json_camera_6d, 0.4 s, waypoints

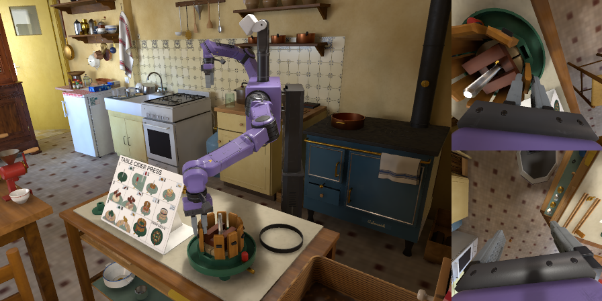R -94 -393 1929, 4 94 35, -14 35 -93, 94. L -89 272 1117, 5 94 33, -97 13 -22, 22. Base. Camera 794, -4 -94 -35
{"right": {"position": [-0.094, -0.393, 1.929], "rotation": [0.990, 0.013, -0.141, -0.136, 0.353, -0.926], "gripper": 0.094}, "left": {"position": [-0.089, 0.272, 1.117], "rotation": [0.252, 0.312, -0.916, -0.966, 0.130, -0.221], "gripper": 0.022}, "base": [0.000, 0.000, 0.000]}

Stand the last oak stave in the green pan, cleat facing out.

{"right": {"position": [-0.093, -0.393, 1.929], "rotation": [0.990, 0.013, -0.141, -0.136, 0.353, -0.926], "gripper": 0.094}, "left": {"position": [-0.103, 0.122, 1.073], "rotation": [0.261, 0.311, -0.914, -0.964, 0.130, -0.231], "gripper": 0.034}, "base": [0.000, 0.000, 0.000]}
